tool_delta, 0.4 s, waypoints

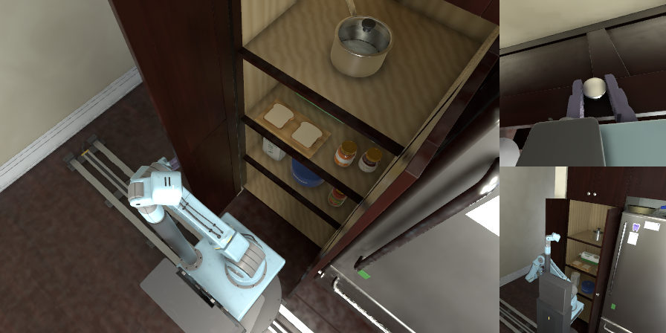R -282 1184 629, 76 0 65, 0 -100 0, 30. Base. Camera 2069, -1 89 45, 100 1 0

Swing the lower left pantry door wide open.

R502498498500501500520 B500500500
